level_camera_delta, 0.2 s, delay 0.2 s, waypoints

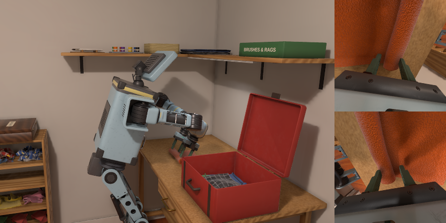R 133 727 1916, -42 90 -13, 87 44 23, 50. L 78 731 2088, -42 90 -12, -86 -44 -24, 50. Base. Camera 767, 0 21 98, 100 -2 0

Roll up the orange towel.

R501501500500500502500 L501500499499500502500 B500500500
